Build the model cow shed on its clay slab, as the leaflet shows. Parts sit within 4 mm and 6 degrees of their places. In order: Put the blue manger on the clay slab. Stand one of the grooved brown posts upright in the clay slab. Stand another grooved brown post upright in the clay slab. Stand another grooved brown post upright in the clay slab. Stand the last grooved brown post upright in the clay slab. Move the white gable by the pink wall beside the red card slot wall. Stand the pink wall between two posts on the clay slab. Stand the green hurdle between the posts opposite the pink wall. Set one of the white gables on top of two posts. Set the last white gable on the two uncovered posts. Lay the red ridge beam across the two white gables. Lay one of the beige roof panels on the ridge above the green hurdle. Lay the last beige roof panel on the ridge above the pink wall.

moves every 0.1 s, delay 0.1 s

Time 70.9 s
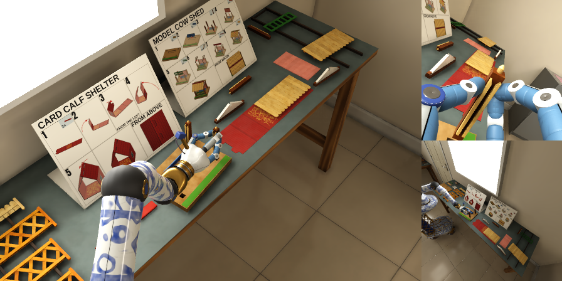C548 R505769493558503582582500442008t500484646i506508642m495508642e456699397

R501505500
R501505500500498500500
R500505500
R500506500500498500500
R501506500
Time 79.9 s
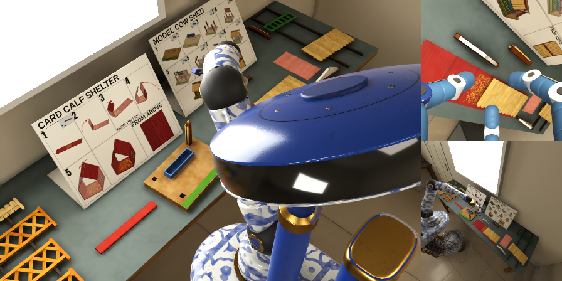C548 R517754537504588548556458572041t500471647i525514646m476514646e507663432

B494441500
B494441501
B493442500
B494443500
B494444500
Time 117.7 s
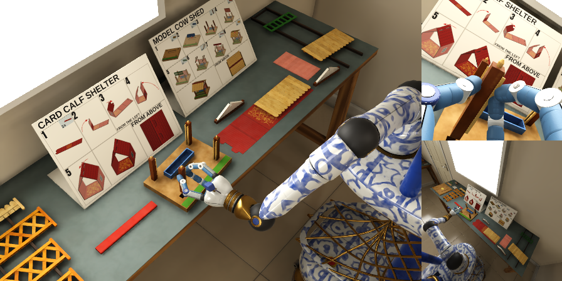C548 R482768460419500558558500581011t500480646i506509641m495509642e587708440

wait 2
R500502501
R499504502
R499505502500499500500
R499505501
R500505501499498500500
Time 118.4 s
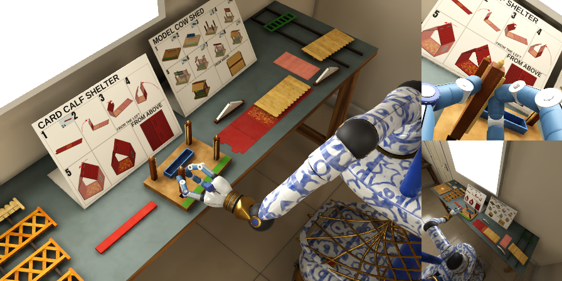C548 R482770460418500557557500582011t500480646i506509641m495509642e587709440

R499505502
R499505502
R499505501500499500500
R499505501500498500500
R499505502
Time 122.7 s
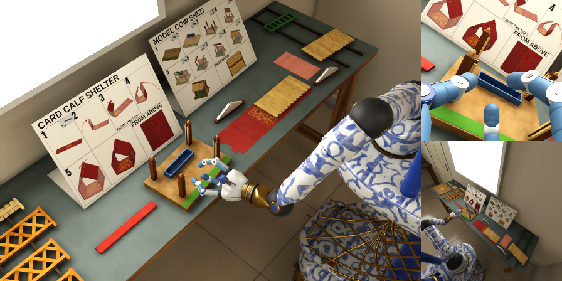C548 R495772464417521552553498585035t500475646i522513646m479513646e592695443

R531491550500497483500t500508497i491495496m509495496
R531493552500496482500t500495502i505503503m494503503
R531495553500496481500
R531496553501496481500m493504503
R531496552501496482500
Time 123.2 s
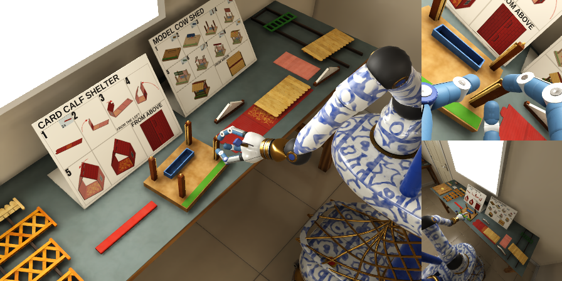C548 R512769490424546546544483588031t500476646i520511646m480511647e600671459

R531496552500496482500i501501500
R531497552500495482500
R532498551500495482500e521480534
R533498551500495483500e521484530
R533498550500494483500e519487527
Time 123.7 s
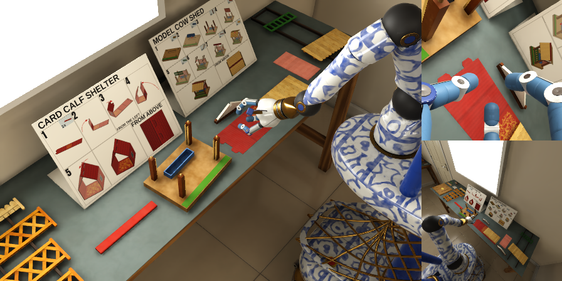C548 R530768516439568540528471592034t500475647i522512647m478513647e610657480

R533499551500494483500e516490523
R534500550500494484500e513493518
R534501549500494484500
R533501547500494485500
R530501543500495487500
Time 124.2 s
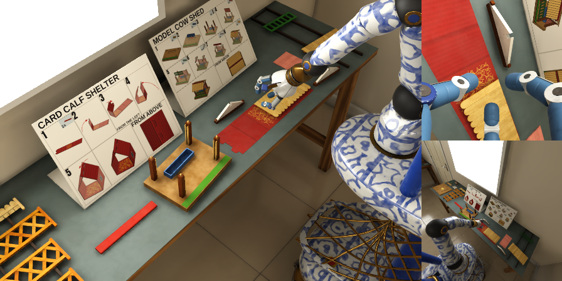C548 R548768541457584533508467594034t500475647i522513647m478513647e618652492

R524501534501496490500
R516500523501497493500
R508500512500499496500
R503500504500500498500
R500501500
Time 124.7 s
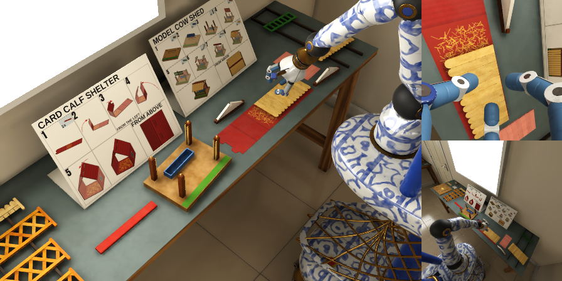C548 R558769554466589530498468595034t500475647i522513647m478513647e619652497

hold
hold
hold
hold
B500502500
B500509500
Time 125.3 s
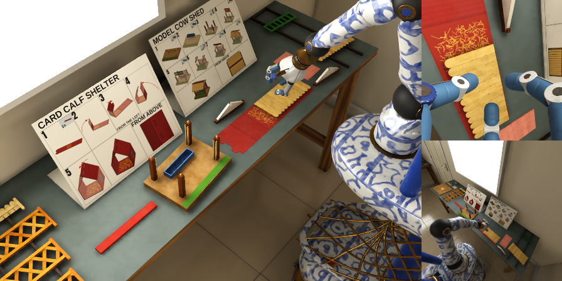C548 R558769554467589530498467594034t500475647i522513647m478513647e618652497

B501518500
B501528501
B501536501
B501543501
B502547501
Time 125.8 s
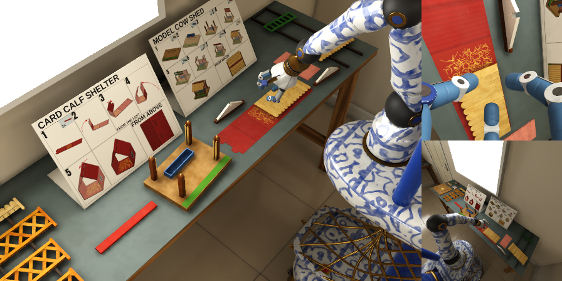C548 R549769544467589530497467594034t500475647i522513647m478513647e611652489

B502549501
B502549501
B501548501
B501544501
B501538501
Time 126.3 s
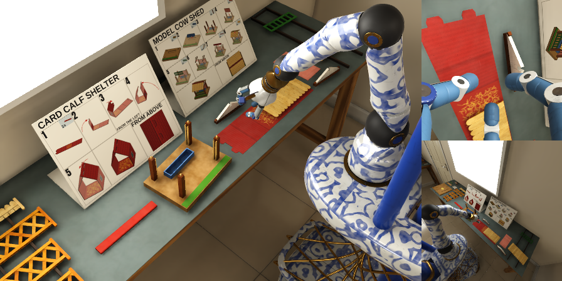C548 R531769526467589530497467594034t500475647i522513647m478513647e593652471

R501499501 B502530501
B501522501
B500512500
hold
hold
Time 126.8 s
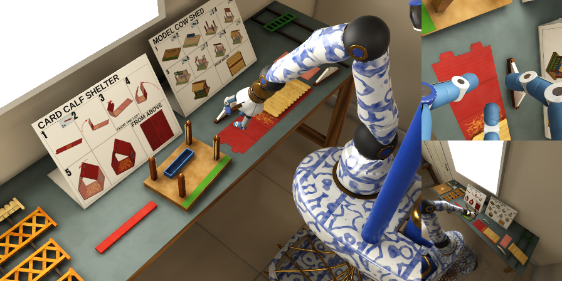C548 R522769516467589530497467594034t500475647i522513647m478513647e583652460

hold
hold
R507500509500499497500
R515500520500497494500
R524501531500495491500
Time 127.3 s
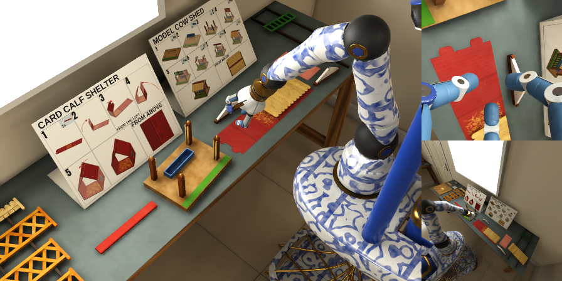C548 R525769519469590530495467594034t500475647i522513647m478513647e583652461

R530501538500494489500
R535501544500493488500
R537502545500492487500
R539502546501492487500
R539502545501493487500
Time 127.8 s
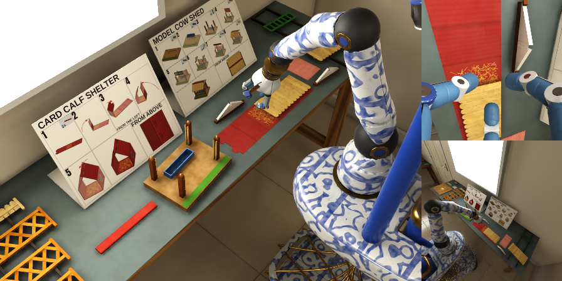C548 R542770540484595525477471593034t500475647i522513647m478513647e580653469

R540503545501493487500
R540503544500492487500
R540503543500492487500
R541503543501493487500e485515526
R541504542501493487500e487516527
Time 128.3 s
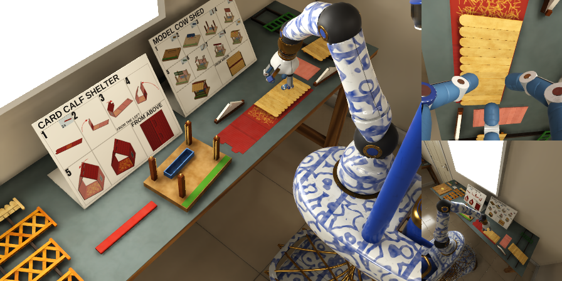C548 R564771562502597524458479588034t500475647i522513647m478513647e574659483

R542505541501492488500e491516529
R543505540501492488500
R543506539501493488500
R543508538501493488500
R544511537501493488500
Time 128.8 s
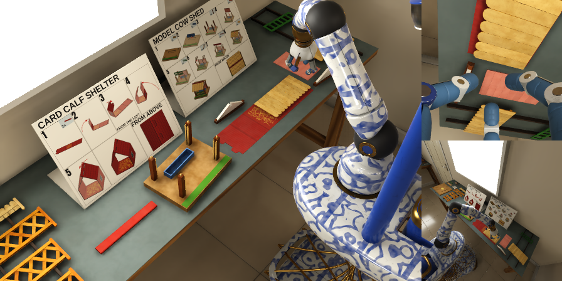C548 R587774583519595525443490581034t500475647i522513647m478513647e570667498

R542514533501493489500
R537517528501494491500
R527517520501496494500
R517515513502498496500
R508509506
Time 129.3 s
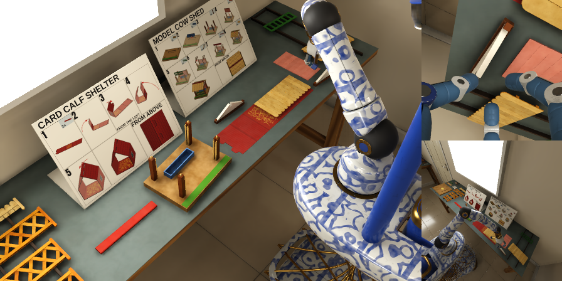C548 R606782597531591527434500575034t500475647i522513647m478513647e572677514

hold
hold
hold
R503506498500501500500
R507513496499502500500
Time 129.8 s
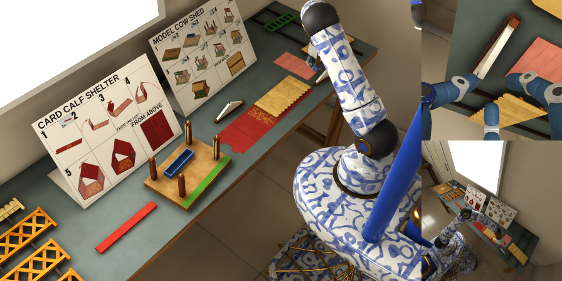C548 R608783598532590528434500575034t500475647i522513647m478513647e572679516

R509516497
R507516500500501500500t500503500i498499500m503498500
R506515503t500505500i496497500m505497500
R505513504t500505500m505497500
R503508502t500505500i496497500m505497500
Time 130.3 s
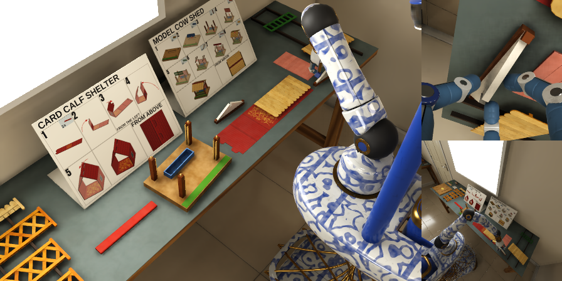C548 R611791598533591527435501576028t500479647i519511647m481511647e573683519

Rt500505500i495498500m505497500
Rt500505500i495498500m505497500
Rt500505500i495498500m505497500
Rt500505500i495497500m506497500
Rt500501500i495497500m501499499
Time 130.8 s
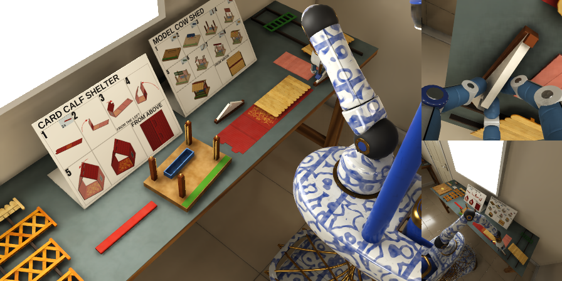C548 R612793598533591527435500576013t500485647i513508647m488507648e573684521

Rt500499500i495497500
Ri494496499
Ri494496499
Rt500503498i498498498m501499499
Rt500509496i494495495m507496496
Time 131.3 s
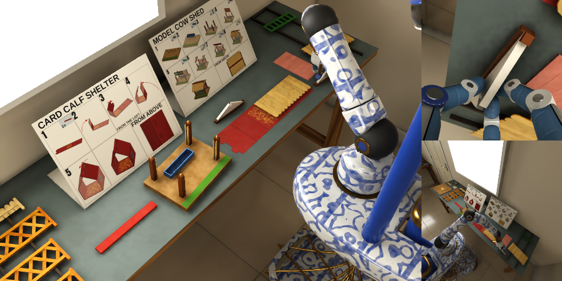C548 R612793598533591527435500576009t500484648i507505647m489507646e573684521

Rt500513494i489492492m513493493
Rt500515493i486490490m514491491
Ri486490490m513491492
R500498500
R500487500
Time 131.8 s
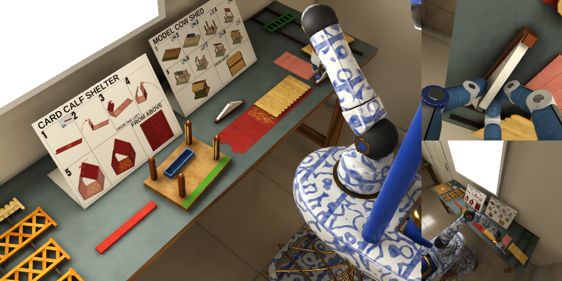C548 R612793598533591527435500576004t500486646i505505646m493505644e573684521

R497475500501499501500
R485466497503496507500
R470464495506493513500
R456470492507492517500
R446480492506491517500e520474478
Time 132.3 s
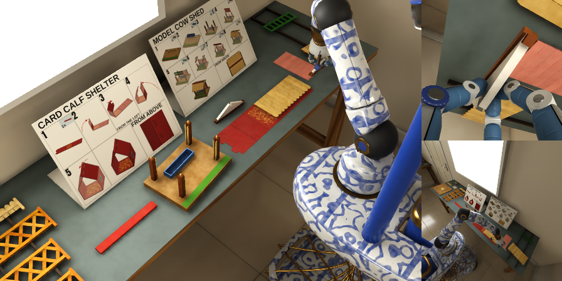C548 R603779597519592535431487571003t500486646i505505646m493505644e578673513

R440488492504492515500e510485484
R438494491502494512500
R437498490500496507500
R436501491498498501500
R436505491496501494500
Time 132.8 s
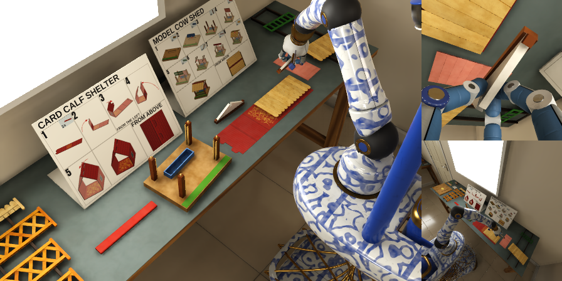C548 R571775593497592540428470563003t500486646i505505646m493505644e580666505

R437510492495504488500
R444517493495506483500
R455523494495506482500
R472525496497505485500
R487522498498504490500
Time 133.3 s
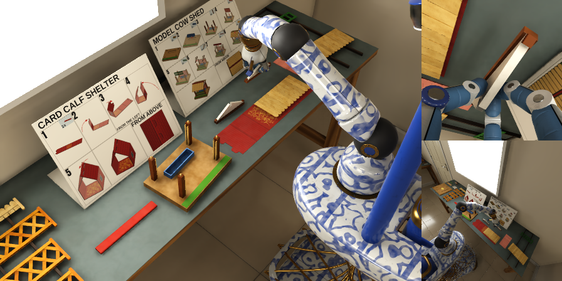C548 R544782590523592531429494570003t500486646i505505646m493505644e552685500

R496514500499502495500
hold
hold
hold
R500500500
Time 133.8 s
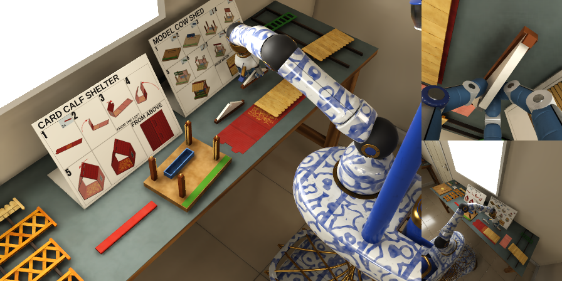C548 R542787590530591529431500572003t500486646i505505646m493505644e546694502

R500502499500500499500
R499504499499500498500
R499505499498501498500
R499506500498501498500
R499506500498501498500
R499506499498501498500
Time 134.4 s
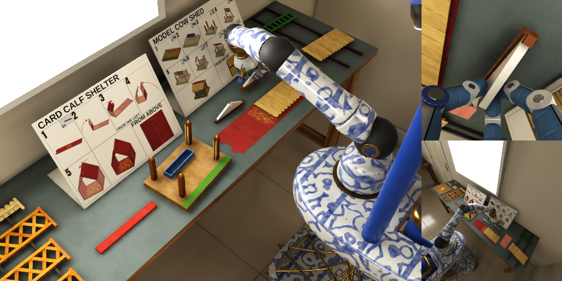C548 R542789589533590527432503573003t500486646i505505646m493505644e545697503

R500505499
R500504500
R500504500
R500505500
R500505500
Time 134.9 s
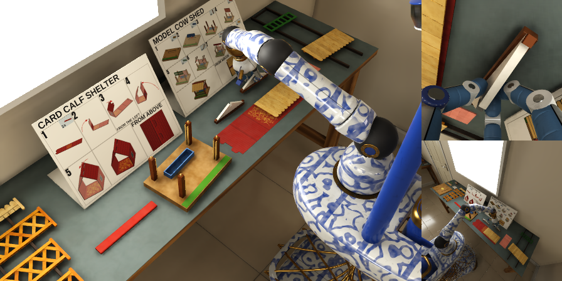C548 R542792589535590525432506573003t500486646i505505646m493505644e544700504

R500504500
R500504500
R500500500
R500499500i489489492m510492493
hold
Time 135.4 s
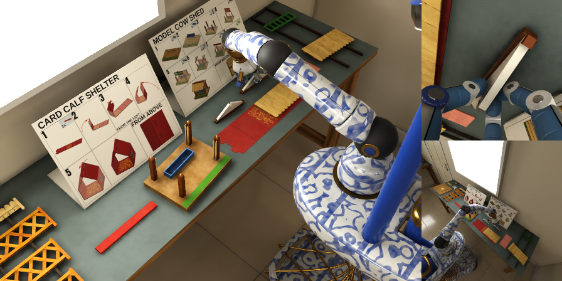C548 R542793589535590525432506573002t500486646i504505645m494505644e544700504

Ri487490490
Ri487490490
hold
Rt500512494i490491492m509493494
Rt500505498i495496497m504497498
Rt500499500i499500500m501500500
Rt500499500i501500500m499500500
Rt500499500i501501500m498501500
Rt500498499i501501499m498501499
Rt500496499i504502499m497502499
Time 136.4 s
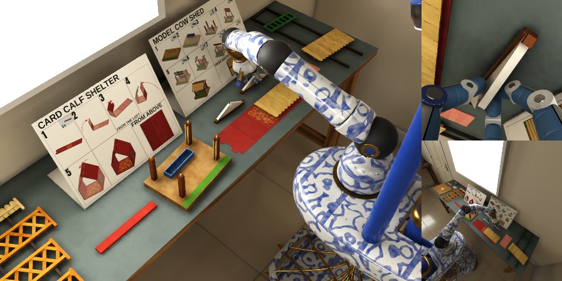C548 R542793589535590525432506573007t500484647i506507646m492506645e544700504

Rt500495500i509503500m494503501
Rt500497500i509503501m493502502
Rt500500501i507502501
R500499500t500499500i505501501m495501501
R498492498t500495500i507503501m493504501
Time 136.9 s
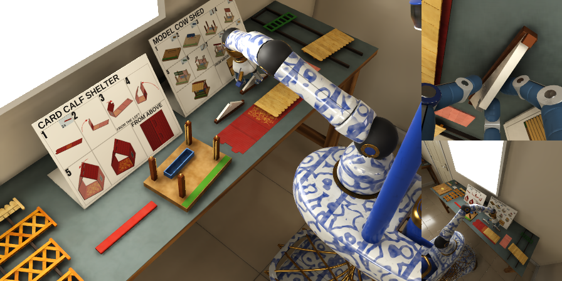C548 R542793589535590525432506573021t500480647i515510646m485509646e544700504

R494483495
R492479493t500497500i504502500
R492480494
R495486497
R498494499
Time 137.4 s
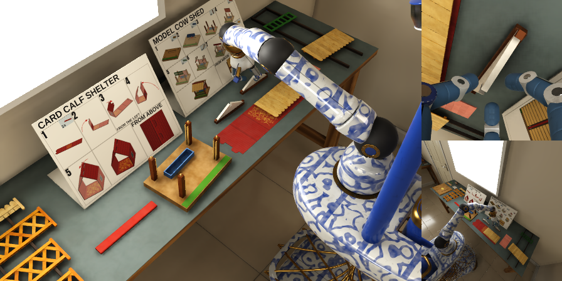C548 R539786587535590525432506573034t500475647i522513647m479513647e544696501

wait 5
R501500500
hold
hold
R500492498499496502500
R500484497498491503500t500498500i502501500m498501500
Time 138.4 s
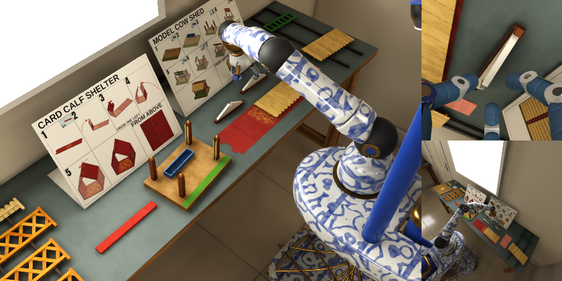C548 R538784587535590525432506573034t500475647i522513647m478513647e544696501

R506480499497485505500t500492500i507504500m493504500
R513482503497479507500t500487500i511506500m488506500
R523486508497473507500t500484500i514508500m485508500
R530489512498468506500t500483500i516509500m484509500
R534494515499466503500t500483500i516509500m484509500
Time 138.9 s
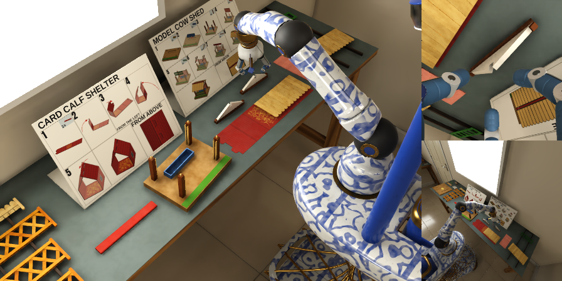C548 R543777587518594528413502549059t500462647i532518647m468518647e556680501

R535496517501465500500t500486500i513508500m487508500
R535499517501465497500
R536501517502465494500
R536503518502466491500
R535504518501467489500
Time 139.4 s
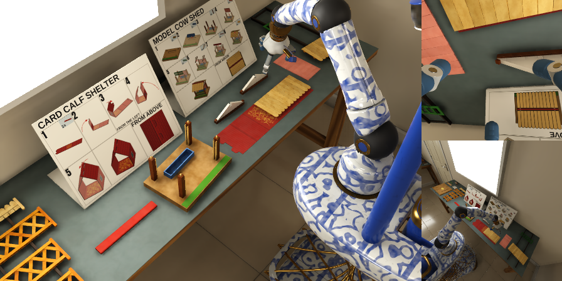C548 R560776596499595532401503488098t500443647i549529647m451529647e578671510

R535505518498467488500e524506519
R535506518496467487500
R534508518494467488500
R532510517492468489500
R531513517490469491500
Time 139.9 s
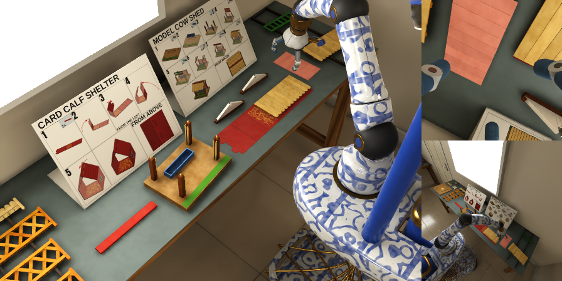C548 R578779604500597526427518433099t500443647i549529647m450529647e591674520

R528516515489470493500
R522519512488473496500
R514519508489478498500
R508518505492484499500
R504516503494489500500
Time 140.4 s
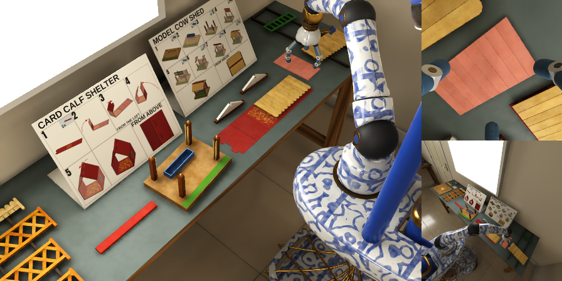C548 R591787611501600506471506404099t500443647i549529647m450529647e602690534

R502510501
hold
hold
hold
hold
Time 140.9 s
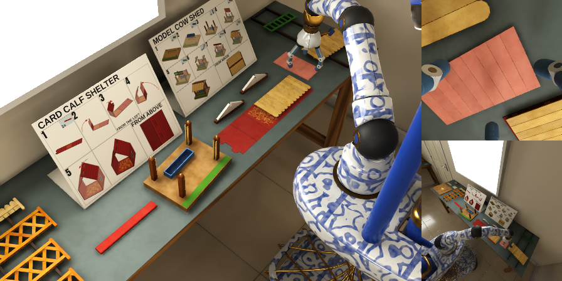C548 R592792611500600500480500402099t500443647i549529647m450529647e603696537

R500502500
R500504500
R500506500
R500506500499501500500
R500505499
R501505499
